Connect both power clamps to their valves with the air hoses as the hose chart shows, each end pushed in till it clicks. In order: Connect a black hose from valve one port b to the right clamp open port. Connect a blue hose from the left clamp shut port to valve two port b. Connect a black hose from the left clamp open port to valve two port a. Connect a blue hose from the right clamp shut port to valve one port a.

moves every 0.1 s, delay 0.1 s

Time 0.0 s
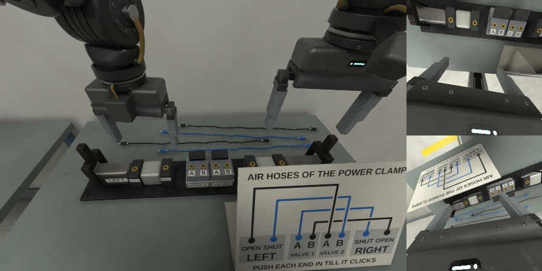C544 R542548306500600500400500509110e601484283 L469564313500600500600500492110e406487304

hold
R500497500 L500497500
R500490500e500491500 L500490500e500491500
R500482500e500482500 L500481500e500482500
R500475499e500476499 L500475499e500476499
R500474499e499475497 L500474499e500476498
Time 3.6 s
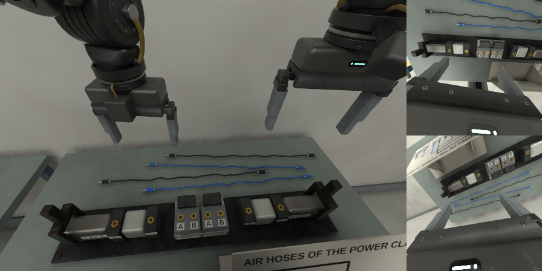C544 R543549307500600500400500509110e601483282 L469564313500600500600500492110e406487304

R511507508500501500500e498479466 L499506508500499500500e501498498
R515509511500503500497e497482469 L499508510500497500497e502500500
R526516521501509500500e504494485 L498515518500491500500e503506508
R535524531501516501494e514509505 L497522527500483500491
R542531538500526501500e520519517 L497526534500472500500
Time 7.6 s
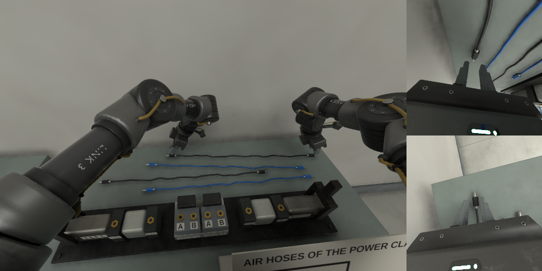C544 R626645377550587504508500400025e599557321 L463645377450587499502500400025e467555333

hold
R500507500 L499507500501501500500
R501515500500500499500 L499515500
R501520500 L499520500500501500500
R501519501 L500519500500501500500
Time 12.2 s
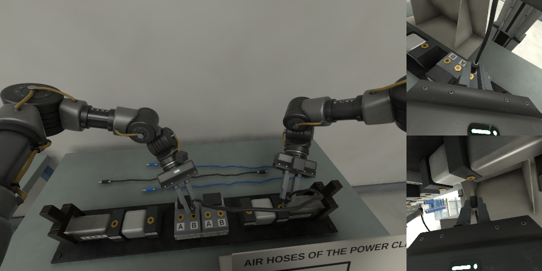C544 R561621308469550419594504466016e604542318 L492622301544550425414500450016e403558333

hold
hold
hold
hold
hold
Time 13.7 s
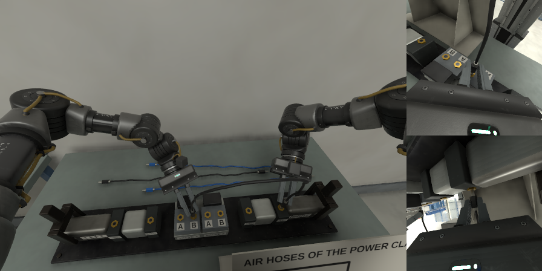C544 R561628308470550419594501466016e601547320 L492628301544550425413501450016e405561334

R500509501501500500500 L500509500500500501500
R500510501502500500500 L499510500501500502500
R500509501503500499500 L499511500
R500511501 L499511500502500502500
R500512501503500499500 L499512500
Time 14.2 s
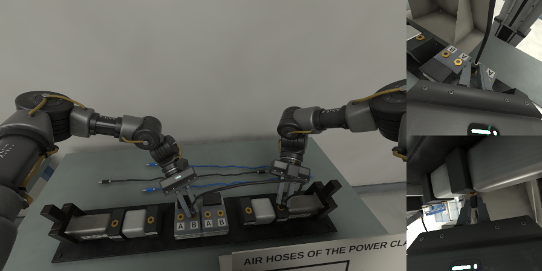C544 R561631309470551419594501466016e601549321 L492631302544550426413502450016e406563335

R501510502503500499500 L499511500502500503500
L499509500
hold
hold
R500505502501500500500 L499505500500500501500
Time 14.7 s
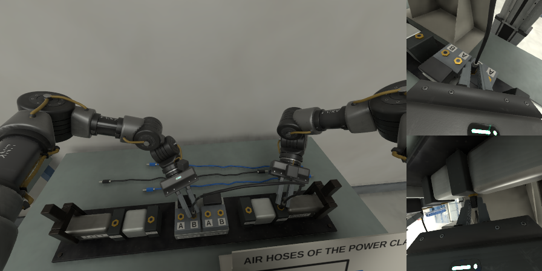C544 R561631309470551419594501466016e601550321 L492631302544551426413502450016e406563335

R500502502500500501500 L499501500498500501500e500498499
R500500501499500501500 L499499500
R500499501 L499498499499500500500
hold
hold
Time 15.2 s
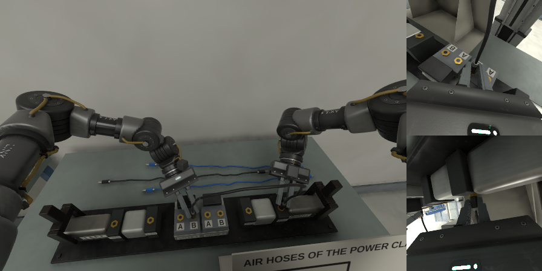C544 R561631308470550419594501466016e600549320 L492631301544550425414501449016e405563333

L500500500500500500500
hold
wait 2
R500499501500500500510 L500500500500500500510
R500499501500500500508 L500500500500500500508
hold
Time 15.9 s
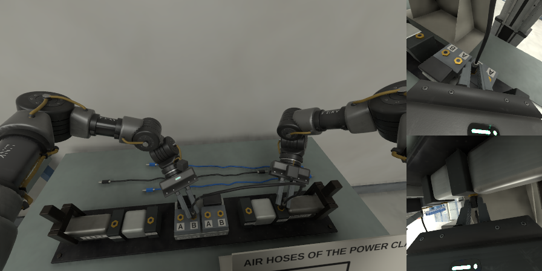C544 R561631308470550419594501466026e600549320 L492631301544550425414501449024e405563334

hold
R500500500 L499500500
R504495508 L494495508
R509490519500500499500 L487488520500500501500
R515487531503504494500 L479485532503497506500
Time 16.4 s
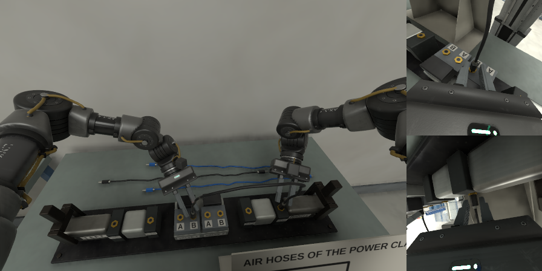C544 R562630310470550419594501466024e599549320 L490630303544550425414501450024e405562334

R519486538507508488500 L473486539507494512500
R522489536512512483500e509476493 L473489538511490517500
R520494528514514480500 L478493531512489520500
R520498524515515478500 L480497527513488522500
R520499523515515478500 L480499527513488523500
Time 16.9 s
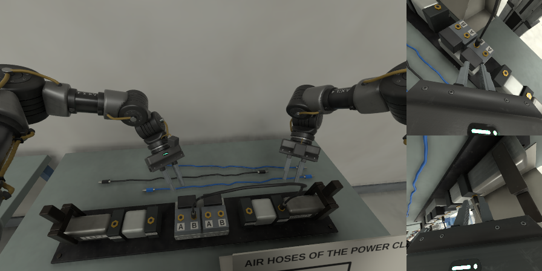C544 R572624327472570434585485449024e598538319 L478624321539570440423489437024e400547332

R520501524515516478500 L478502529513488523500e510469499
R519503524515515478500 L477504528513488522500
R519505523515515478500 L478505527514488523500
R520505521515515479500 L479505527514488523500
R520506520515515479500 L479506527513488522500
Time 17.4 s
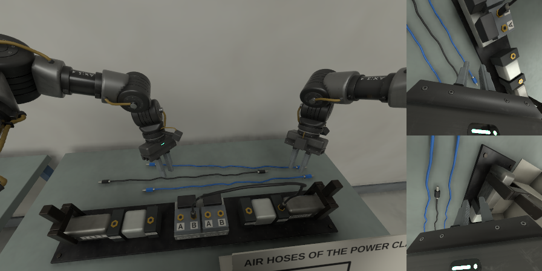C544 R582626338490591460558473423024e608533313 L467625335516593466446480418024e405533331

R520507520515515478500 L479508526513488522500
R519509520515515478500 L479510525513488523500
R519510519515515478500 L479510525514488523500
R519511517515515478500 L481511523514488523500
R518511516515515478500e480504511 L482511522513488523500e544504506
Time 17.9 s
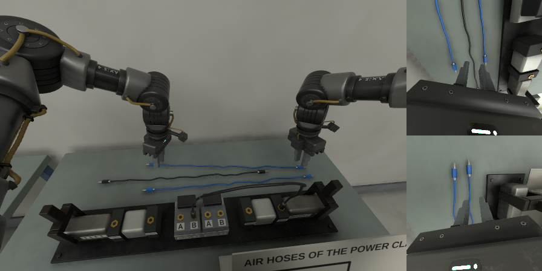C544 R592630348519597484525480405024e608533313 L456629348483598489473484405024e419529334

R518512516515515478500 L482513521513488523500e547510506
R518514515515515478500 L481515521513488522500e546517505
R519518516511511483500 L480520523510491517500
R520522517506506490500 L479523524506495510500
R517522513 L483523519
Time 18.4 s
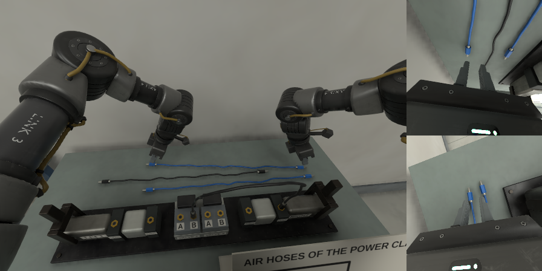C544 R602637357549587498498498400024e597538320 L446637360452588501495499400024e440535336

R510520508501501499500 L489521511
R505512502 L495513504
R502505500 L498505501
hold
hold
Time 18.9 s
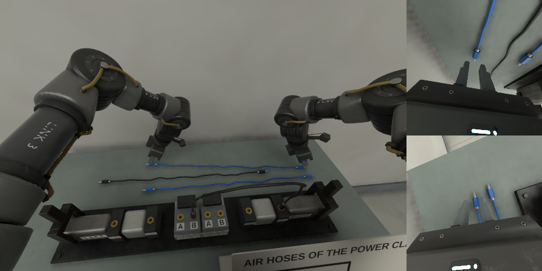C544 R606644360550586498497500400024e595546322 L442644365450587502495500400024e441542338

hold
R500507500 L500509499500499500500
R500515500500499500500 L500516498
R500520500 L500520498501499501500
R500518500 L500519500
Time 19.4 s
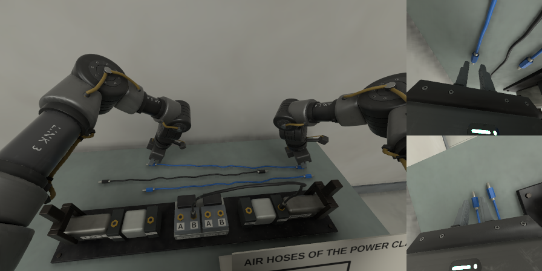C544 R606649360550586499498500400024e595549322 L442649364450586502497500400024e442547338

R500515499 L500516500
R500510500 L500511500
R500505500 L500505500
hold
R500500500
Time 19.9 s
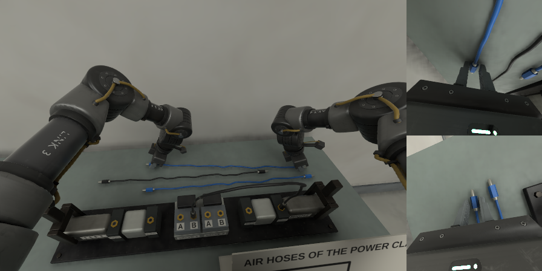C544 R606654360550586499498500400024e594553322 L442654364449586502497501400024e443551338

R500500500500500500476 L500500499500500500476
hold
L500500500
hold
hold
hold
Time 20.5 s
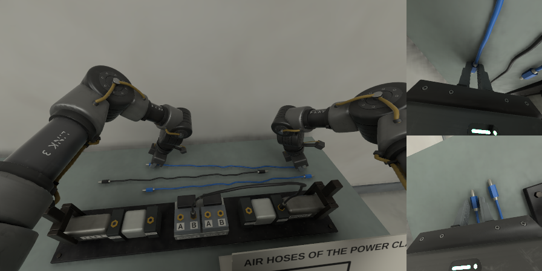C544 R606654360550586498498500400023e594553322 L442654364449586502497501400016e443551338

hold
hold
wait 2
R500485500500499501500 L500486500499501499500
R499469499498496503500 L500469500498503497500e489469498
R497452499494491508500e517458490 L501452500495509492500
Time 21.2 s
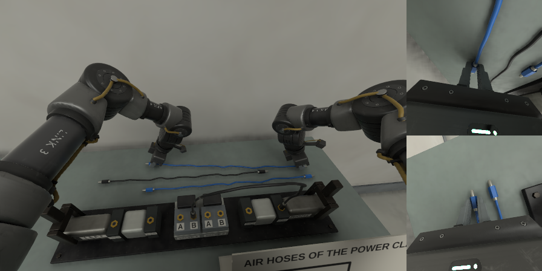C544 R606650360549587499499500400016e595552322 L442650364450587502496500400016e442550338

R495445497490486513500e521452485 L502444498492515487500
R491443498488483518500e520453483 L501443499489517483500
R485448497486483520500 L499448499488516481500
R480454496486482521500 L497454497488516480500
R476457493486481521500 L495456494489517480500
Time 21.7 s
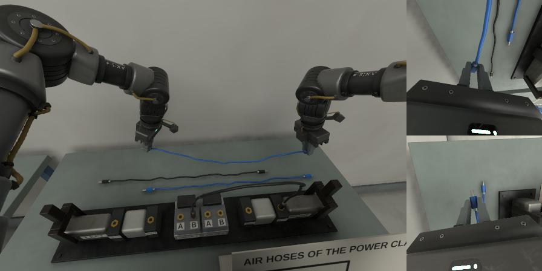C544 R601624359526596492527485405016e603531315 L443624364474596497469489405016e424525334

R471461487488480521500 L493461486491518481500e447483479
R467464482490479521500 L491464478493518482500e446489477
R463468475491478521500 L488468469493518482500
R460473469492478521500 L488472462494518481500
R456479464493479521500 L487478455493518481500
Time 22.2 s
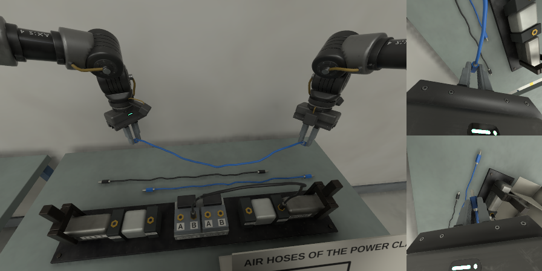C544 R585605350496597478565486425016e606519309 L438605353504599487438492422016e398515322

R452483459492479521500 L487483448493517480500
R449490456492479521500 L489490444491516480500e448512465
R446495455491479520500 L492495443490516480500e455517468
R443499457490482518500 L502499449489514481500e469519478
R441501462489485516500e490516513 L514500456488512482500e481519490
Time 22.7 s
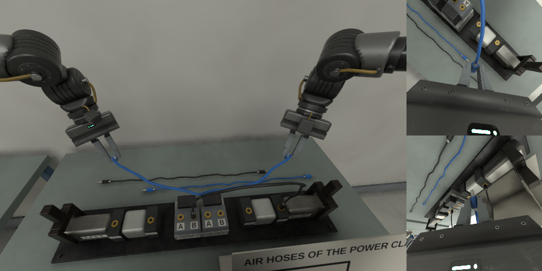C544 R557599328474587458590507457016e612520307 L434599325533589467417510445016e368521303

R439501465488488513500 L524500461486510485500
R439502467486491510500 L529501465485507488500
R439504468484495505500 L532504467483504493500
R440509469483498502500 L533509468482502496500
R445522472482500500500 L535522471482501497500
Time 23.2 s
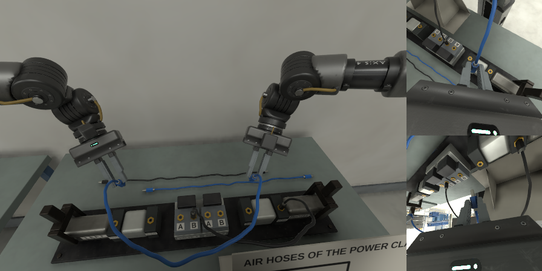C544 R527601311470570435594511468016e599532318 L448601307542570442413512452016e369530308

R454536477482500499500 L533534476482499498500
R468542483484500499500 L526541483484499498500e522537527
R482540489488501499500 L517539489487499499500e519533521
R492532494492501499500 L509532494491499500500e515525515
R498523497495500500500 L504523496495499500500
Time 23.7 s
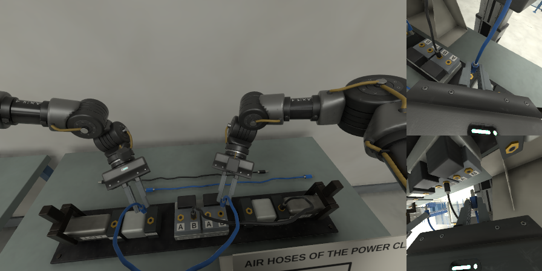C544 R513618303471553421594501466016e585550324 L459616298544553427413503450016e377543318

R500512499498500500500 L501513498498500500500
R500505499 L500506499499500500500
hold
hold
hold
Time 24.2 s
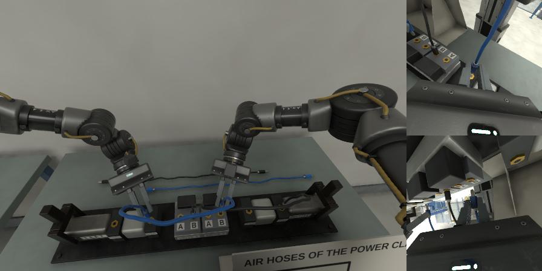C544 R512622303471551419594500466016e582555325 L459621298544550426414502450016e379549321

hold
hold
hold
hold
hold
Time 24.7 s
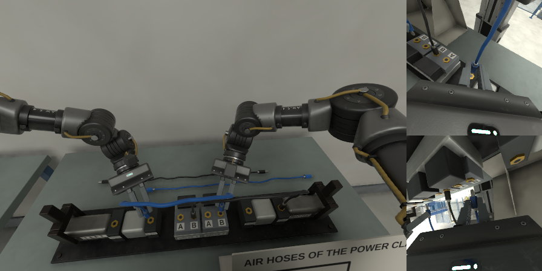C544 R512622303471551419594500466016e582555325 L459621298544550426414502450016e379549321

R501503501499500500500 L500503499500500501500
R501506501 L499507499
R501509501 L499510499
R501510500 L500510500
R500510500 L501510500
R500509500 L501509500
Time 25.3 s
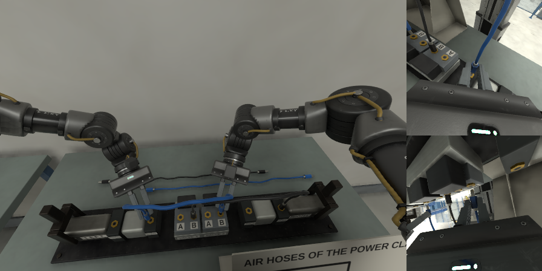C544 R513626304471550419594500466016e581556326 L459625298544551426414501450016e380550321

R500508500 L500508500
R500508499 L500508500
R501509500 L499508500500500501500
R501511500 L499509499501500502500
R501511500502500499500 L499510499
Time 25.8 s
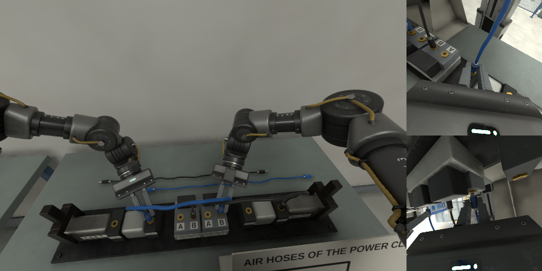C544 R512630304470550418594500466016e579559326 L459629298544551426414501449016e381553323

R501512500503500498500 L499510499502500502500
R501513500504501498500 L499511500502500502500
R501511501 L499511500502500503500
R501511501503500498500
hold
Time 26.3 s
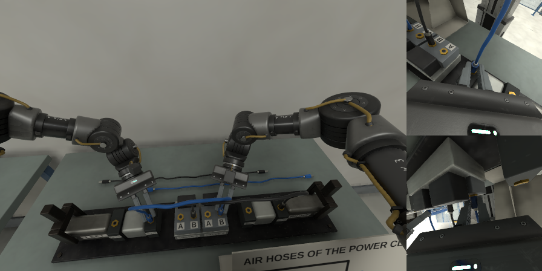C544 R512632304470550419594501466016e579560327 L459631299544552427414501450016e382554324

hold
R501506501501500499500 L499504500500500501500
R501501500500500499500 L499501499498500500500
R500499500500500499500 L499499499
R500498500500500500500 L499498499499500500500
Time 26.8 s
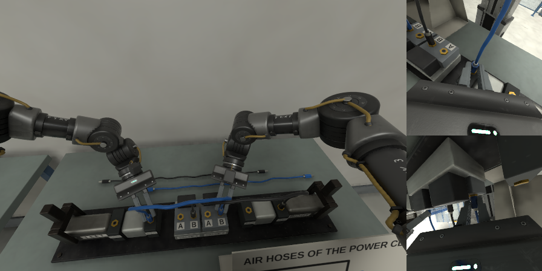C544 R513631304470550419594500466016e580560326 L459631298544551426414501449016e382554323

hold
hold
R500500499 L500500499500500500500
hold
hold
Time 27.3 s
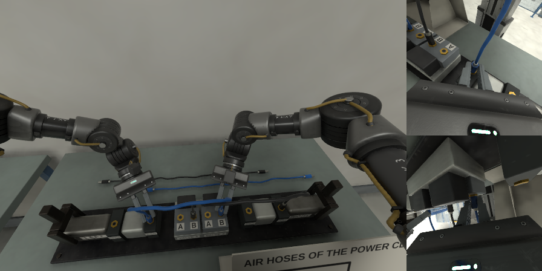C544 R513631303470550419594500466016e580560326 L459631298544551426414501449016e382554322

hold
R500500499500500500510 L500500499500500500510
R500500499500500500508 L500500499500500500508
hold
hold
R500499501 L499499501
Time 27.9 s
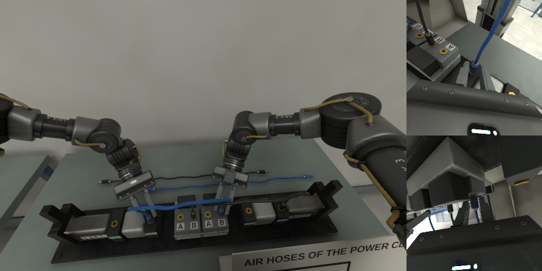C544 R512631303470550419594500466024e580560326 L459631298544551426414501449024e382554323

R505495510 L494494509
R510489522 L487488520500500501500
R519485534503504495500 L475485531503497505500
R527485543507508489500 L465485538506493512500e487475490
R530489541512511484500 L462489536509489518500e486476486
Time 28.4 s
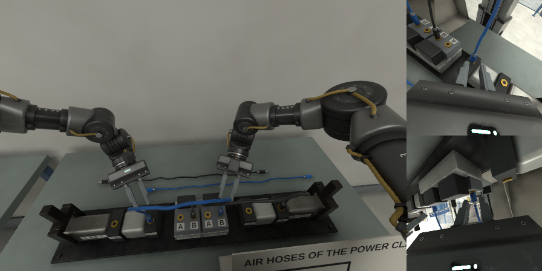C544 R518627313470553421593497462024e578554326 L452626307544555429415498447024e380549321

R529494536515513480500 L464494532511487522500e486478486
R529499532516514478500 L465500528512486524500e490479488
R530503530516514478500 L465503526512486524500e493483490
R530506529516514478500 L464506525512486524500e492490491
R530508528517514478500 L463508524512486524500e495495494
